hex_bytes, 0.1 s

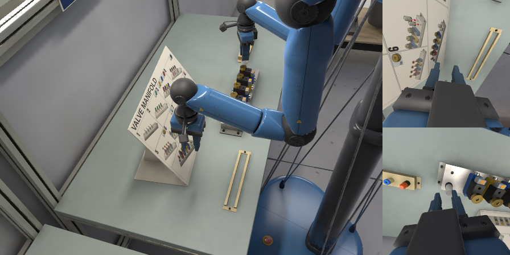R 151 839 1173, 0 100 0, 10 0 -100, 28. L -73 812 678, -1 100 0, 96 1 -28, 33. Base. Camera 953, -6 73 68, 100 9 0

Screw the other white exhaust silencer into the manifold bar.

86672B7BE80F8145E596F800800800800800800A77800800800
